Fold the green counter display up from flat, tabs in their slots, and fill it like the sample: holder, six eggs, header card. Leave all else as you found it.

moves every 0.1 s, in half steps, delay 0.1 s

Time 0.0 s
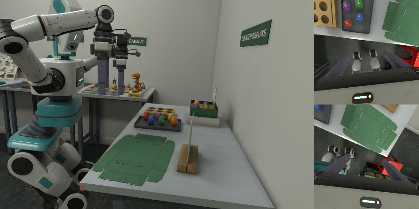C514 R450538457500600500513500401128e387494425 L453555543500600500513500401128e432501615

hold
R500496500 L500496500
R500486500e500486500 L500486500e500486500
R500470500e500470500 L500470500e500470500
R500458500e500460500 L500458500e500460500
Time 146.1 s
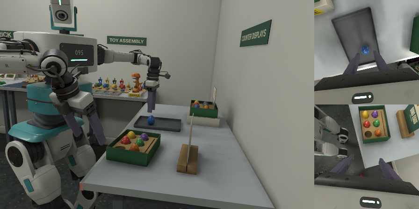C514 R449571419521591537587500450100e362510374 L495583553500600500475500403054e465511622

L500504502
hold
L500500500
hold
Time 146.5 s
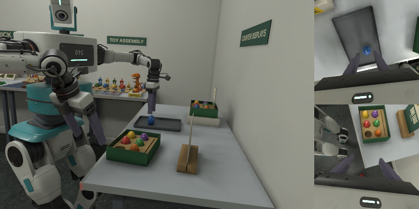C514 R449571419521591537587500450100e362510374 L495584553500600500475500403054e465512622

hold
L500520500
L500542500
L498546500
L500540500500500500481
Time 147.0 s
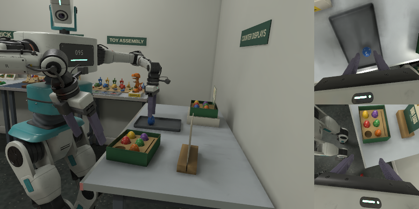C514 R449571419521591537587500450100e362510374 L496590553500600500475500403054e465513621

L500526500
L500512500
L500504500
L500502500
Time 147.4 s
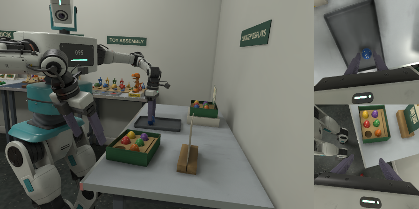C514 R449571419521591537587500450100e362510374 L495595553500600500475500403039e466514621

hold
hold
L500500500500500500497
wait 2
L500462498
L498426492
L490420468
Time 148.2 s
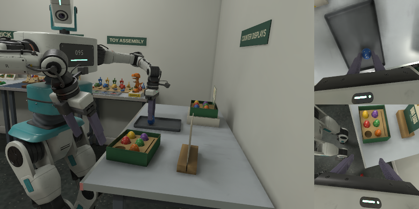C514 R449571419521591537587500450100e362510374 L496589553500600500475500403038e466513621

L482432440e540486464
L476458420500500500500e554488444
L472482406
L470496400
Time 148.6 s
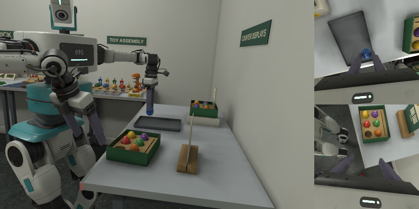C514 R449571419521591537587500450100e362510374 L491577538500600500475500403038e477511609

L472500398
L472500398
L470500398e542500402
L470500398e534496398
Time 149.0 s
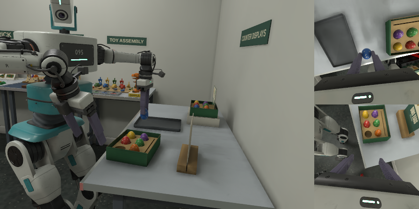C514 R449571419521591536587500450100e362510374 L486576518500600501475501403038e486512593

L470500398e526498398
L470500398
L472498398
L472498398
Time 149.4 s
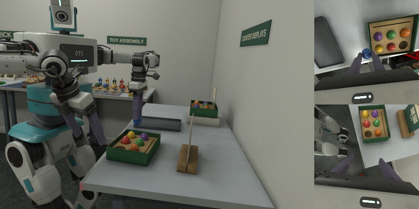C514 R449571419521591536587500450100e362511374 L478576493500600501476501403038e493512563

L470500398
L470500398
L472502400
L474506404e472496412
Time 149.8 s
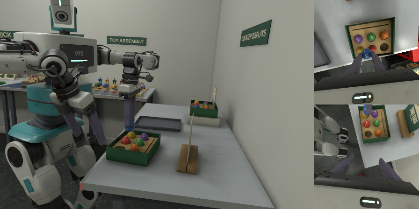C514 R449571419521591536587500450100e362511374 L472576470500600501476501403038e489512539

L476512414
L484516442
L494520472
L500514490
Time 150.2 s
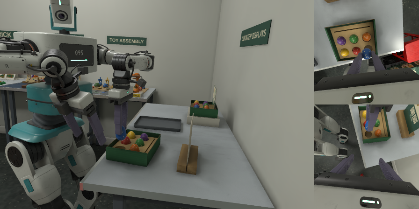C514 R449571419521591537587500450100e362510374 L467579454500600501476501403038e484513527

hold
hold
hold
hold
L500522500
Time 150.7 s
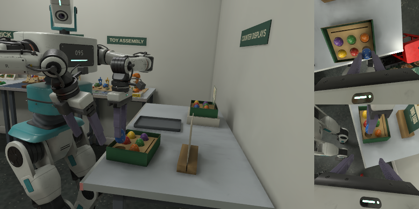C514 R449571419521591537587500450100e362510374 L467580453500600500475500403038e484514527

L500546500
L500554500
L500552500
L500536498
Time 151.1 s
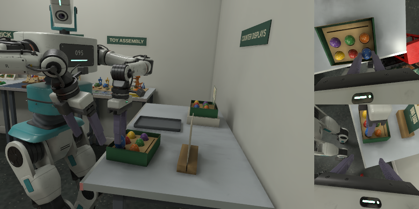C514 R449571419521591537587500450100e362510374 L467590453500600500475500403038e483520527

L500520500500500500510
L500508500
hold
L500500500
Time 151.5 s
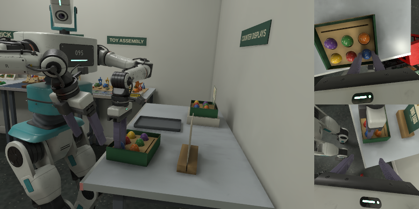C514 R449571419521591537587500450100e362510374 L467594453500600500475500403039e483521526

hold
hold
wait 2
L500460500
L500428500e506460502
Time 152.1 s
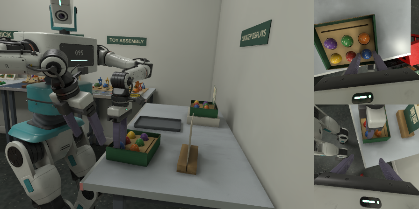C514 R449571419521591537587500450100e362510374 L467593453500600500475500403048e483521526

L500448502e504466500
L500484500
hold
L500500500
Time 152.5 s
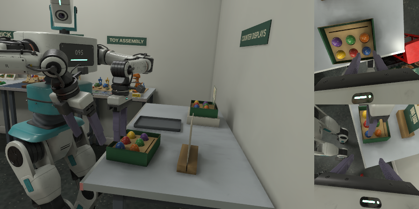C514 R449571419521591537587500450100e362510374 L467584453500600500475500403048e484515527

hold
R502500500 L502500502 B500500499
B500500497
R502500502500498500500 L502500502 B500500495
R504500504 L502500504500498500500 B500500493
R506500504500498500500 L504500506 B500500492
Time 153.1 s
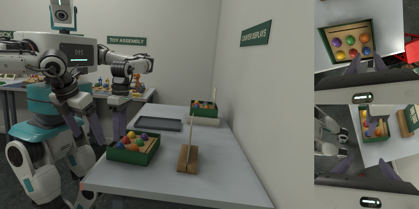C514 R448571418522591537586500450100e361510374 L467584453500600500475500403048e484515526

R508500506500498500500 L504500508500498500500 B500500490
R512500508500496500500 L506500510500496500500 B500500488
R514500510500496500500 L508500512500496500500 B500500487
R514500510500496500500 L510502514500496500500 B500500485
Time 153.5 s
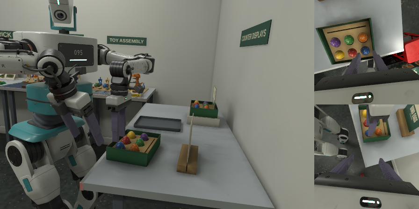C514 R447571418522591536586500449100e360510374 L466584452500600500474500403048e486515525

R516500512500496500500 L510500516500494500500 B500500484
R518500514500494500500 L512500518500494500500 B500500482
R522500516500494500500 L514500518500494500500 B500500481
R524500516500494500500 L514500520500494500500 B500500480
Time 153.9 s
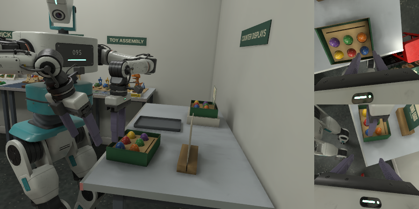C514 R446571417522591536585500448100e358511375 L466584451500600500473500404048e489516522

R524500516500492500500 L516500522500492500500 B500500480
R526500518500492500500 L516500524500492500500 B500500479
R528500520500492500500 L518500524502492500500 B500500477
R528500518500492500500 L518500524502492500500 B500500477
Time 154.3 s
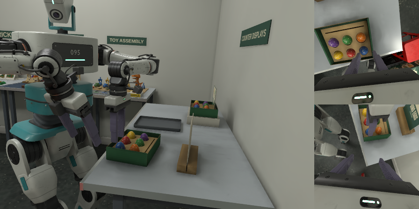C514 R446571417522591536585500447100e357511377 L465584451500600500472500404048e492516520

R528500518500492498500 L516500526500492500500 B500500477
R530498522500490498500 L518500528500490500500 B500500477
R530498522500490500500 L520500528500490500500 B500500476
R530500520500492500500 L520500526500492500500 B500500477
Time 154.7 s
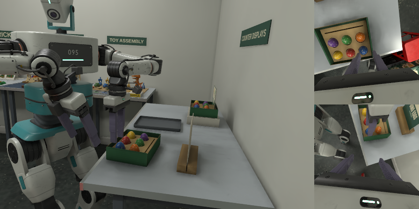C514 R445571416522591536585500447100e356512379 L465584450500600500472500404048e496516519

R530500522500492500500 L520500526500492500500e514496530 B500500477
R530500522500490500500 L520500528500490500500e514494530 B500500477
R530500520500490500500 L520500528500490500500e514494530 B500500478
R530500520500492500500e540496504 L518500528502490500500 B500500479
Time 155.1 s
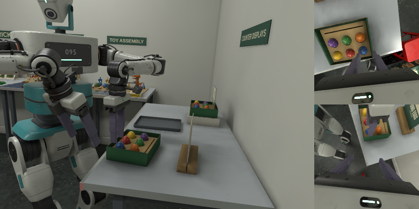C514 R445571416522591536585500447100e356512380 L465584450500600499472500404048e499515517

R530500520500492498500e538496504 L518500526502492500500 B500500480
R528500520500492498500e536500504 L518502526500492500500 B500500480
R526500520500492500500e534500504 L518500524500492500500 B500500481
R524500518500492500500 L516498522500492500500 B500500483
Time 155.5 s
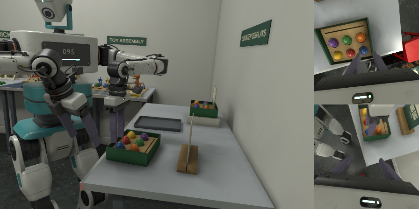C514 R446571416522590536585500447100e356512383 L465584450500600500472500404048e503515516

R524500516500492500500 L514500522500492500500 B500500485
R522500516500494500500 L514502522500494500500 B500500486
R520500516500494500500 L514500520500494500500 B500500487
R518500512 L512500516502494500500 B500500489
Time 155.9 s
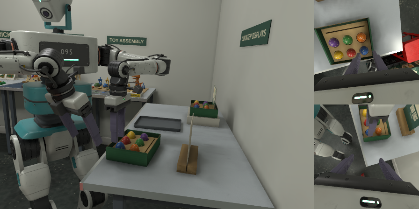C514 R446571417522591536585500448100e357512385 L466584451500600499473500404048e505515516

R518500512500496500500 L510500514502496500500 B500500490
R516500510500494500500 L510500514500496500500 B500500492
R512500508 L508500512500496500500 B500500494
R510500508500498498500 L506500510500496500500 B500500496
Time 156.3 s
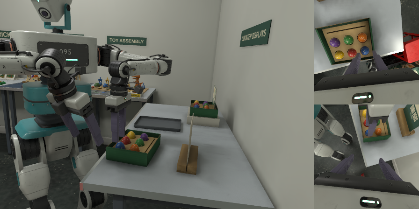C514 R447571417521591537586501449100e358512386 L466584452500600500473500404048e506515515

R508500506498498498500 L504500508
R506500504500498500500 L504500506500498500500
R506500504500498500500 L504500504
L504500502
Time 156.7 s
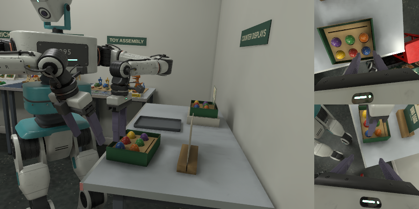C514 R448571418521591537586500450100e359512387 L467584453500600500475500403048e507515517

hold
hold
L522484500500516500492
L542468498500532500500
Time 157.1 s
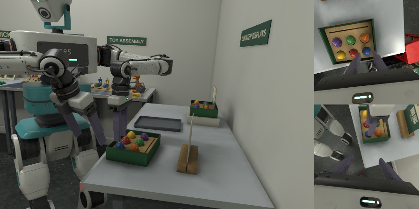C514 R449571419521591537587500450100e359512387 L468584454500600500473500404048e508514518

L550464498500538500500
R504500500500498500500 L550466498500538500500
R528500494500490500500 L550464498500538500500
R556500488500480500500 L550464498500538500500
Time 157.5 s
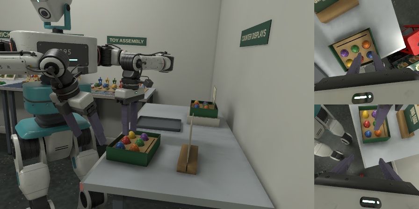C514 R450571418521591537587500452100e363513388 L479576453500600500447500415040e509511523

R568500486500478500500 L550466498500536500500
R568500486500478500500 L550464498500536498500
R566500484498476500500 L548464498500538498500
R562500486498478500500 L548464498500538500500
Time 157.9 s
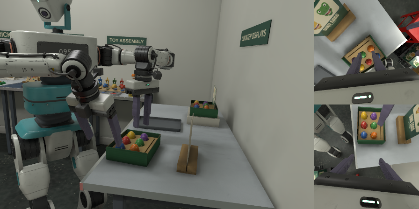C514 R464571415514590541595500468100e383513397 L490567453500600500425500434040e510507525

R538500492498488500500 L550464498500538500500
L550464498500538498500
R500500496 L548464496500538498500e498476498
Re500498498 L548466496502538500500
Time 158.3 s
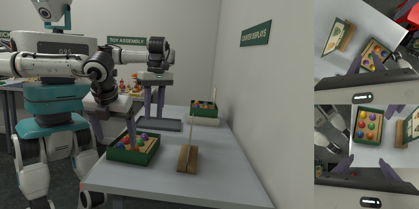C514 R471571414510591541597500475100e391512402 L501559452500600500409500458040e510503526

L550468498500538500500
L552472498500536498500
L554478498500536498500
L554484496500538500500
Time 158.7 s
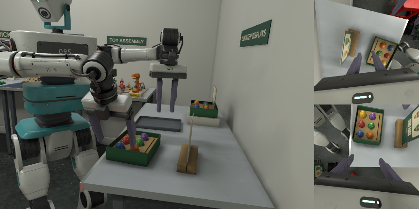C514 R471571414510591541597500475100e390512401 L511553452500600500402500482040e509501526

L558492498500538500500
L562498498500536498492
L568502496500528498500
L568506496500520498500
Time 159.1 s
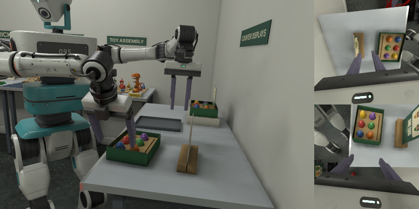C514 R471571414510591541597500475100e390512401 L524551451499600500401499511040e509500523

L550514498
L528518500
L512512500
hold
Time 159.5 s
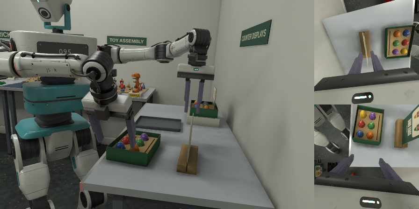C514 R471571414510591541597500475100e390512401 L535554451500600500402500520032e508501519

hold
L500500500500502500500
hold
hold
